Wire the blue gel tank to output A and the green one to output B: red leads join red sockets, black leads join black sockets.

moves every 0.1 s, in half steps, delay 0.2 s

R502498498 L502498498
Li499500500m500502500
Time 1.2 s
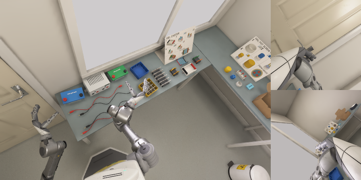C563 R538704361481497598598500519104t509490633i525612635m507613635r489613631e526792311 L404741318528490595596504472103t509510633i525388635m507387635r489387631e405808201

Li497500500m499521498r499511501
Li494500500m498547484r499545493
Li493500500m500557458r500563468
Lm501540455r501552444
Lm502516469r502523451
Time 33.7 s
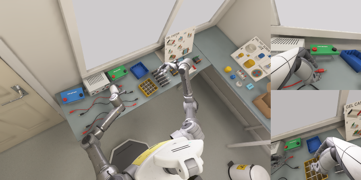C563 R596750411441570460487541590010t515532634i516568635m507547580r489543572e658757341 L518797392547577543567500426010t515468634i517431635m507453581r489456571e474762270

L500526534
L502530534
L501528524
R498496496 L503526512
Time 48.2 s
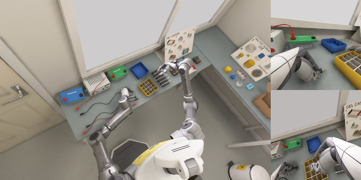C563 R595750411441570460487541590010t515532634i516569635m507547580r489543572e658756341 L545807389556577531549500413000t517462633i517439635m507453578r489456569e484764274

L498476496t504465483m500500497r500500497
L494456495500496498500t504465483m500500497r500499497
L481438492499486494500t504465483m500500497r500499497e482492500
L465434486497474490500t504465483m500500497r500499497e483500490
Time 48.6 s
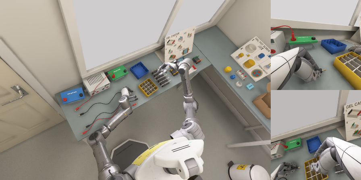C563 R595750411441570460487541590010t515532634i516569635m507547580r489543572e658756341 L545804389556577531549500413000t517461633i518439635m507453574r489456565e483764274

L450446480496462483500t504465483m500500497r500499497e493514477
L440464477496454481500t504465483m500500497e505526470
L434476476494448479500t504465483m500499497r500499499e514530469
L434480476494448479500t504465483r500499499
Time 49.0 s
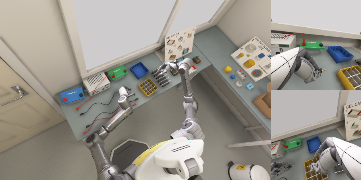C563 R595750411441570460487541590010t515532634i516569635m507547580r489543572e658756341 L537793386555573541566493425000t517461633i518439635m507453570r489455561e480764272

L434482476494448479500t504465483
L434484476494448479500t504465483
L434488476492448479500t504465483e527518489
L436492477492448479500t505465483e527514493
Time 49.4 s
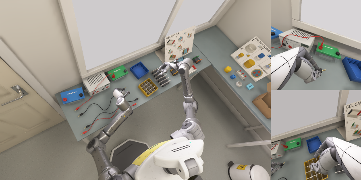C563 R595750411441570460487541590010t515532634i516569635m507547580r489543572e658756341 L523788382547567558586478454000t517461633i518439635m507452568r489454560e483771265

L434496476494446479500t505465483e529512495
L434500476494446479500t505465483e532510500
L434502476494448479500t505465483e532508504
L434506478492448481500t505465483e531506508
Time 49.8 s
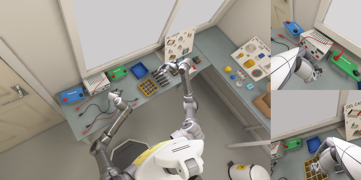C563 R595750411441570460487541590010t515532634i516569635m507547580r489543572e658756341 L508787379534563570592463489000t517461633i518439635m507452568r489454560e488774262

L438512481492448481500t505465483e531502514
L443520485494450481500t505465483e530498516
L459534493494456483500t505465483e522494519
L476548501496462485500t505465483e506490521
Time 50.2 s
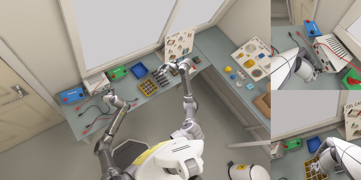C563 R595750411441570460487541590010t515532634i516569635m507547580r489543572e658756341 L495788375516563576583450524000t517461633i518439635m507452568r489454560e494776263

L487552505497470490500t505465483e502488520
L493544505497478492500t505465483e500488518
L498524502499488494500t505465483e500490514
L500508498t505465483
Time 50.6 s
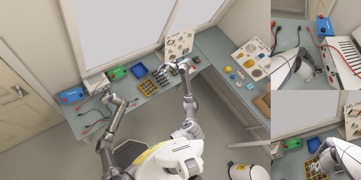C563 R595750411441570460487541590010t515532634i516569635m507547580r489543572e658756341 L489798376503564576569444545000t517461633i518439635m507452568r489454560e496775266

Lt505465483
Lt505465483
L498498498t505465483
L496498502498498500500t505465483
L493498509t505465483
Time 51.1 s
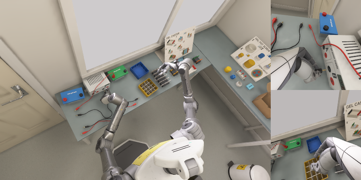C563 R595750411441570460487541590010t515532634i516569635m507547580r489543572e658756341 L489801376502565576567442547000t517461633i518439635m507452568r489454560e496774266

L490498515498498500500t505465483
L490496515t505465483e488484521
L490496513t505465483e484484518
L489498511t505465483e488488515
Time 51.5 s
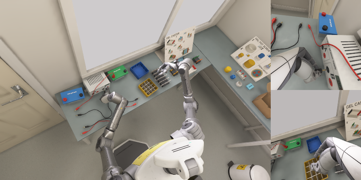C563 R595750411441570460487541590010t515532634i516569635m507547580r489543572e658756341 L488801378501566575566443549000t517461633i518439635m507452568r489454560e496772269

L491498507t505465483e495490511
Lt505465483
Lt505465483
Lt505465483
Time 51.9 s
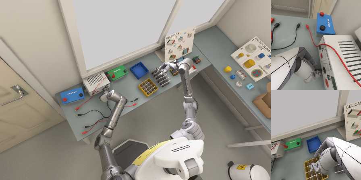C563 R595750411441570460487541590010t515532634i516569635m507547580r489543572e658756341 L486801381501566575566443549000t517461633i518439635m507452568r489454560e494770271

L498498500t505465483
L496498502t506461479i508538477
L493498507t506460478i508539476
L493498509t506460478
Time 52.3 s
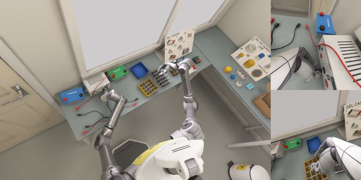C563 R595750411441570460487541590010t515532634i516569635m507547580r489543572e658756341 L486801381501566575566443549000t517461633i518439635m507452568r489454560e494770271

L491498509t506460478i509540475
L491500509t506461478
L491500509t506461478
L491500509t506461478
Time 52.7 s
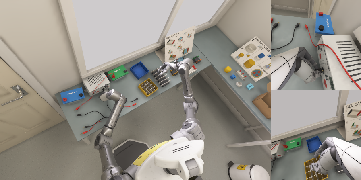C563 R596750411441570460487541590010t515532634i516569635m507547580r489543572e658756341 L485800382501566575566443549000t517460633i517439635m507452568r489454560e494769273

L493500507t506461478
L493500507t506461479
Lt506461479
L491500509t506461479
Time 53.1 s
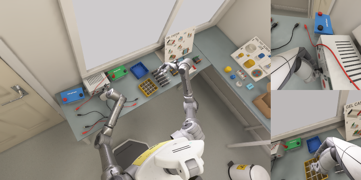C563 R596750411441570460487541590010t515532634i516569635m507547580r489543572e658756341 L485800383501566575566443549000t517460633i517438635m507452568r489454560e494769273

Lt506461479
L491500509t505461479
Lt505461479
Lt505461479
Lt505461479
Lt505461479
L493500505t503477490i505525489
L498500498502498500500t500498499i500503499
L501500494t500501500i500499500
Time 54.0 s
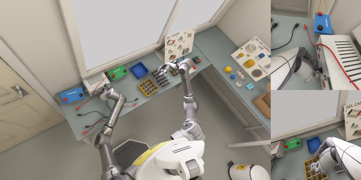C563 R596750411441570460487541590010t515532634i516569635m507547580r489543572e657756342 L485800383501566575566443549000t517460633i517438635m507452568r489454560e494768274

L503500492
Lt500499500i500499500
L503498492t500499500i500499500
Lt499502499i499495500
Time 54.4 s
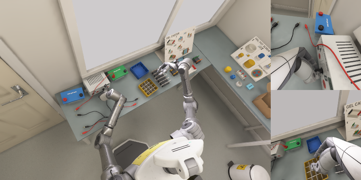C563 R595750412441570460487541590010t515532634i516569635m507547580r489543572e657756342 L485801383500566575565443549003t516464633i517437635m507452568r489454560e494769273

Lt499504500i499495500m500502504r500502505
Lt499505500m500501508r500503507
Lt500503501m500500506r500503507
Lt500501501m500500503r500501506
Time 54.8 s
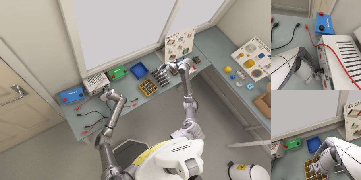C563 R595750411441570460487541590010t515532634i516569635m507547580r489543572e658756341 L485801382500566576566443549007t516466633i516432635m507453570r489455563e494770272

R491500491e502500498 L499490490m500500502
R472504481504500500500e513498493 L499478476m500500502
R450512466506502501500e510506487 L491464457500504500500m500500502r500500501
R425518451506502501500 L479452437500508500500m500500502
